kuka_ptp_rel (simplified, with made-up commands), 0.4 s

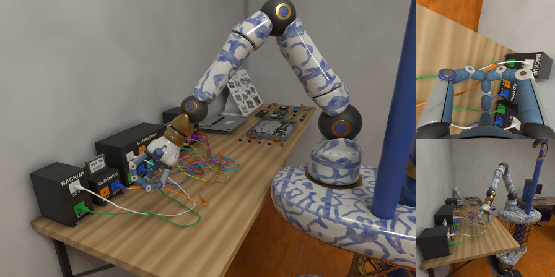R joints -7 28 29 116 20 1 20, 510 345 129, 43 49 -76, 90 -28 34, 4, tips 0 -10 133, 9 5 132, -9 6 133. Torso joints 495. Base. Camera 42 841 494, 43 -83 -34, -89 -45 -4

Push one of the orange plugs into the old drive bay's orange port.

PTP_REL {A1 -22.56, A2 2.63, A3 -25.85, A4 -4.86, A5 10.53, A6 -1.50, A7 8.16}
GRIP(1.7)
